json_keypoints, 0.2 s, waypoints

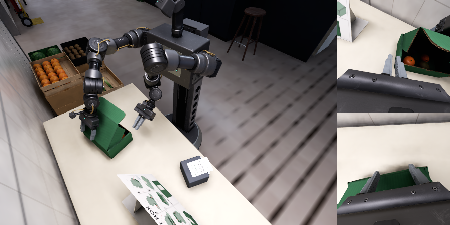R 727 -71 110, 46 2 -89, 4 -100 0, 80. L 531 115 140, 82 1 -58, 5 -100 5, 10. Base. Camera 849 628 921, -50 -43 -75, -66 75 1
{"right": {"points": [671.9, -72.5, 216.7, 725.3, -20.5, 110.1, 729.0, -120.7, 110.3]}, "left": {"points": [432.9, 113.3, 209.2, 531.7, 100.2, 140.8, 530.2, 129.9, 139.4]}, "base": [0.0, 0.0, 0.000]}

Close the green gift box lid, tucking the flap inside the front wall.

{"right": {"points": [674.7, -71.8, 195.1, 728.9, -19.8, 88.9, 732.6, -120.0, 89.1]}, "left": {"points": [432.6, 127.4, 251.4, 520.0, 99.6, 172.6, 520.6, 128.7, 168.5]}, "base": [0.0, 0.0, -0.001]}
